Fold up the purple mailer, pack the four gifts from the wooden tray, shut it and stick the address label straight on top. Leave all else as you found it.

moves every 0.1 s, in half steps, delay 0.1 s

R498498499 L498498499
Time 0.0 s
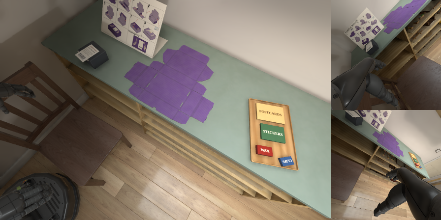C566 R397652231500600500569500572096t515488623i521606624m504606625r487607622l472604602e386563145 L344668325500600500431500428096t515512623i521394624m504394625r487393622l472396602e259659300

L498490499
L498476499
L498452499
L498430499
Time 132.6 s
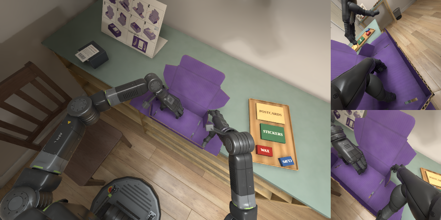C566 R553675301467594501530510595096t515464606i521630607m504630608r487631604l469625583e569660206 L514698330501600500411501546078t515500624i521407625m504408625r488406622l472405607e425651310

Lm500498501
Lt500499500m500497501
hold
Lm500497502
Lt500498500
Lm500496502
hold
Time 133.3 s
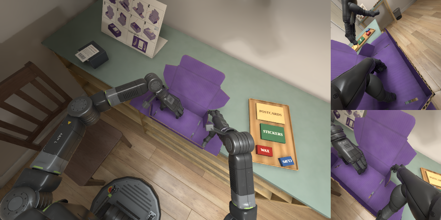C566 R553675301467594500530510595096t515464606i521630607m504630608r487631604l469625583e569660207 L515698330501600500411501546078t515500624i521407625m505408625r488406622l472405607e425651310

R498496499
Lm499496502
Lt500498501
Lm499495502
hold
R502498501
R505502504500498500500 Lt499498500
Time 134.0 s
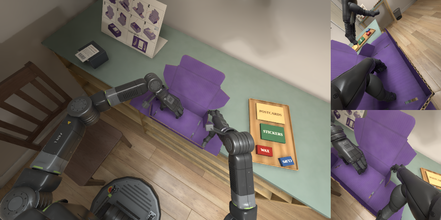C566 R553675301467594501530510595096t515464606i521630607m504630608r487631604l469625583e569660207 L514698330501600500411501546077t515500625i521407625m505408625r488406622l472405607e425651310

R510506507502494501500 Lm498494501
R512512508502492501500
R512518508504492501500
R505522504501494502500
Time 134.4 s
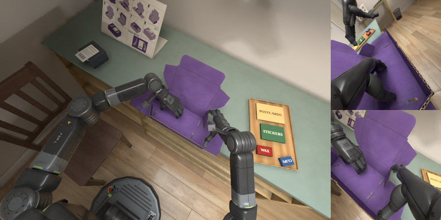C566 R555676302467594500527509596096t515464606i521630607m504630608r487631604l469625583e569661207 L514698330501600500411501546077t515500624i521407625m504408625r488406622l472405607e425651310

R499526498 Lm498494501
R494522492499502502500
R490520491499504502500 Lm498493501
R486518490498506501500
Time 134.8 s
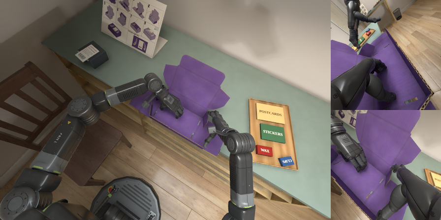C566 R555681302465594500525509596096t515464606i521630607m504630608r487631604l469625583e569664206 L514698330501600500411501546077t515500624i521407625m504407625r488406622l472405607e425651310

R480518490496510501500
R474514490496514501500e503504490
R469514493496518501500e502504492
R467516493498520501500m501500501
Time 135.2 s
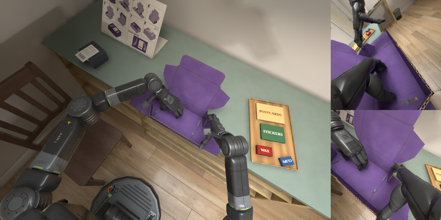C566 R551685300465594500531511594096t515464606i521630607m504631607r487631604l469625583e569666204 L514698330501600500411501546077t515499624i521407625m504407625r488406622l472405607e425651310

R465518492500520500500
R467520493502520499500 Lm499492501
R468520497505518497500
R471522500505518495500m501498501
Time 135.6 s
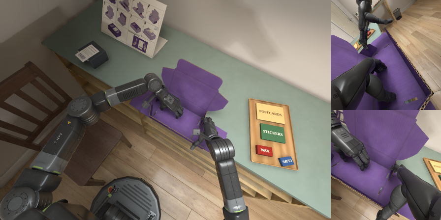C566 R545688298465594506544511589096t515464606i522630607m503632608r487631604l469625583e569668202 L514698330501600500411501546077t515499624i521407625m504407625r488406622l472405607e425651310

R474522505508518492500i498500500
R477524508510518488500m502497501 Lt500499500m499492502
R480524511512518487500i497500500
R482524514510518486500
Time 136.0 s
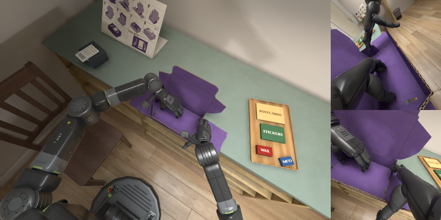C566 R540692299473595517556502583096t515464606i522630607m503631608r487631604l469625583e568672201 L514698330501600500411501546077t515499624i521407625m504407625r488406622l472405607e425651310

R481524515509518484500
R482524518507520481500m503498501
R484524518507518481500i497500501m503498502
R486524519505518481500m504499502 Lm499492501
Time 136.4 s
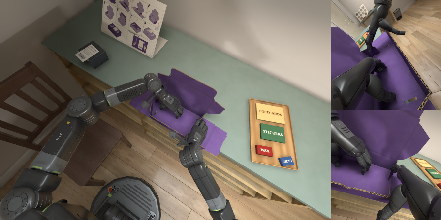C566 R537696302487595528566487574096t515464606i522630606m503630608r487631604l469625583e564676205 L514698330502600500411502546077t515499624i521407625m504407626r488406622l472405607e425651310

R487524517503516480500i497499501
R487524515501512482500i497498501
R490522512500508485500 Lt500500501m498492500
R494518507499504489500t500500501m505498502 L499524498
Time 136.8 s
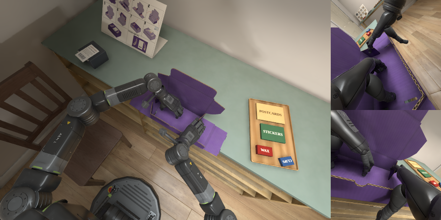C566 R535699306504594533572474565096t515464606i521631607m503631608r487631604l469625583e559679211 L514698330502600500411502546077t515499624i521407625m504407626r488406622l472405607e425651310

R496514505498502493500
Ri498498501m505497502 Li500501500m500496500
Lt500494500i500504500m500501500
Rm505496501 Lt501487500i500507500m501503500
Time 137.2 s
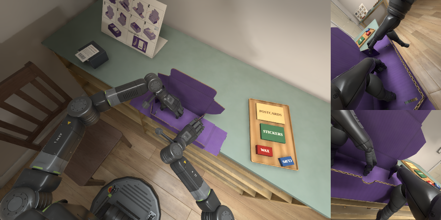C566 R534701306511594533572469562096t515464607i521630607m503632608r487631604l469625583e557680213 L514698330501600501411501546078t515500625i521407625m503406625r488406622l472405607e425651310

Rt501500499 Lt501481500i500509501m501505501
Rm506496501 Lt501484501i500507501
Ri499499500 L496522499t500490501i500503501m500503501
L496520499t500494500i500501500m500502500
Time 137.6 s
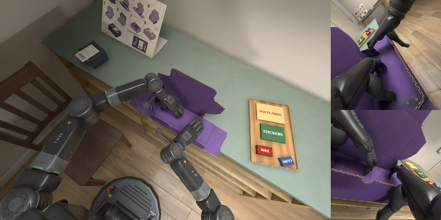C566 R535701306511594533572470562096t516463606i521630607m503631608r487631604l469625583e557680213 L515698330501600501411500545073t515497625i521410626m504407625r488406622l472405607e426651310

L496518501t500497500i499500500
L496514501t500498500i500499500m500501500
Rt499500500m506496502 L496508501t500499500
L496504501499498502500t500501500i500499500
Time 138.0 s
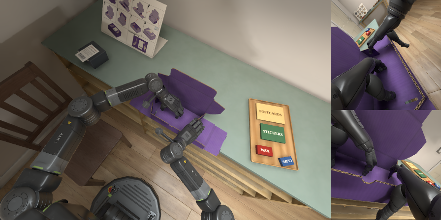C566 R535701306511594533572470562096t516464606i522629607m504631607r487631604l469625583e557680213 L514698330500600500411500546073t515497625i521410626m504407625r488406622l472405607e426651310

L496496501i500499500
Rt500500501i497500500m506496503 L496486501502498501500
L496474499i500499500
Rm505496503 L495466496t500503500i500498500m500499501
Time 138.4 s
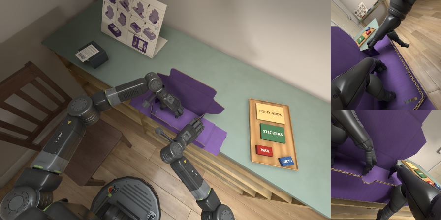C566 R535701307511594533572470562096t515464606i522629607m504631608r487631604l469625583e557680213 L514698330500600500411500545074t515497625i521409626m504407625r488406622l472405607e425651310

Ri496500500 L495472496
hold
Rt500500499
R498506499
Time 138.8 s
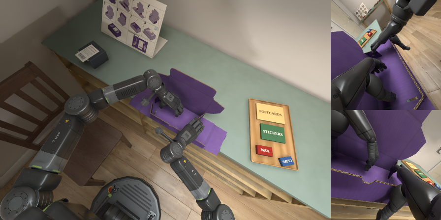C566 R534701307511594533572470562096t515464607i522630607m504631608r487631604l469625583e557680213 L513692330500600501410500545078t515500625i521407626m504406626r488406622l472405607e424648310

R498498499500500500500m505495502 L499498498
Ri496499500
Ri496499500
R501500498
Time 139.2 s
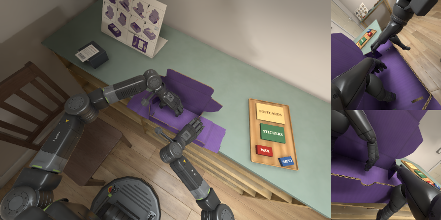C566 R534701307512594533572469562096t515463606i521629607m506629609r487631604l469625583e557680213 L513692330500600501411500545079t515500625i521407626m504406626r488406622l472405607e424648310

Rm503497501
Ri497501499m502497501
R501506498498498501500t500500501 L498496499
R499508498497498503500i497502499 L498494499
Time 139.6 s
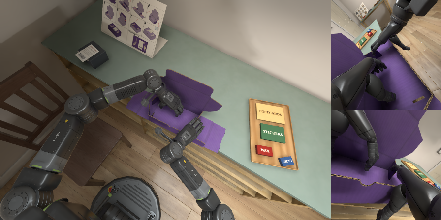C566 R534701307512594533572469562096t515463606i520629607m506629608r487631604l469625583e557680213 L513692330500600501410500545079t515500625i521407626m504406626r488406622l472405607e424648310

Rm502498502
Ri498500500m501497502
Rm501497502
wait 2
Rt500501499m501498501
Ri499499501
L498500499
hold
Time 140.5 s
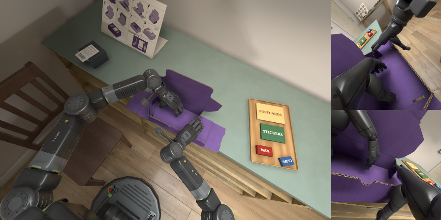C566 R534701307511594532572470563096t515464606i520630607m505630609r487631604l469625583e557680213 L513692330500600501410500545079t515500625i521407626m504406626r488406622l472405607e424648310

Rt500499499
Rm500499500
Ri499499500
Rt500498499 Lt500503500i500496500m500497500r500496500l500497499
L497486497500496500500t500509499i500491499m500491499r500491500l500493497
L488470497500492500500t500513497i500487497m500486498r500489499l500491496
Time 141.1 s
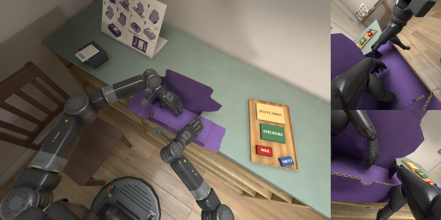C566 R534701307511594531572471563096t515464605i520629607m504629608r487631604l469625583e557680213 L513692330500600501410500545080t515501625i521405626m504406626r488405622l472405607e424648310

Rt501499499m501500500 L479448494500486500500t500516494i500485494m500484495r500484496l500490494
Ri501500500 L469436493501480498500t500515493i500484492m500484493r500484493l500488492
Ri501500500 L460436495499472496500t501517491i500483489m500487492r500485491l499485489
L453450497500468494500t499517488i500484488m500484488r500487490l498485486
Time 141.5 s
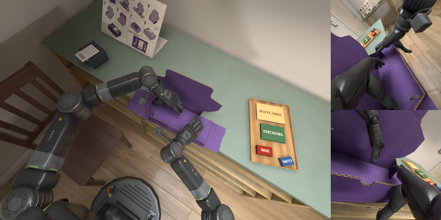C566 R534702307511594531572471563096t516463605i520629607m504630608r487631604l469625583e557680213 L509683330500600501407500536096t515519619i521387620m504387621r487387618l473393601e417644312

Rt499500499 L448470500500464492500t498512490i500488491e415484505
Rm500501500 L448486502501462490500t500506493m500492493r500491493
L448496502499462489500i500498498l499496496
L448496502499462489500l499496496
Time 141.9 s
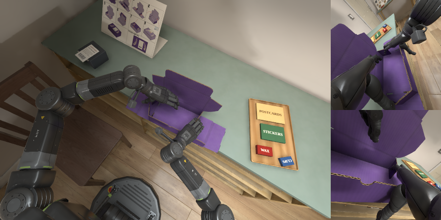C566 R534702306511594531572471563096t514463605i521629607m504630608r487631604l469625583e557680213 L500677330506600502401505512096t514536607i521371608m504371609r487373607l471381590e400641313

R501504498 L448498502499462489500l499496495
R499504496m500500501 L448498502501462490500l499496496
Rt501498499 L448496502501462490500
R499502496m500499501 L448496502501462490500
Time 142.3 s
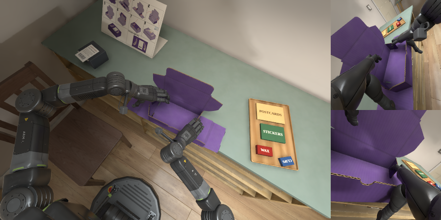C566 R534702306511594531572471563096t514464605i521629607m504631608r487631604l469625583e557680213 L489676331513599504402513486096t515536606i521371607m504370608r487369605l470377586e384641311

Rt501498498 L450502500501462488500
L451514499503464488500
Rm501499500 L455528496508466486500
Rt500499499 L459542491511468484500
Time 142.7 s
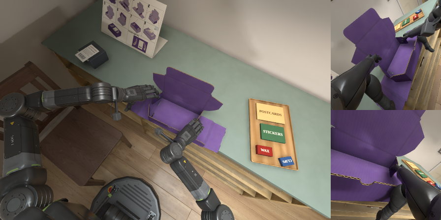C566 R534702306510594531572471563096t515463605i521629607m504631609r487631604l469625583e557680212 L479677332519598510411522461096t515536606i521371607m504370608r487369605l469375583e370642306

L462552487514470481500
L462556487516470480500
Rt500499499m500499500 L464558488516470480500e466536474
L465558486516470480500e475536476
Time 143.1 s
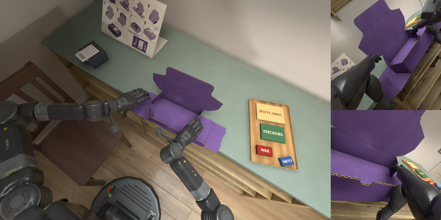C566 R534702306510594531572471563096t515463605i521629607m504630608r487631604l469625583e557680212 L471687330528593523425536445096t515536606i521371607m504370608r487369605l469375583e360649300

L468560483518470480500
L471560477520472481500
L481562465522474479500
Rt499499499m501500500 L490562454524478480500
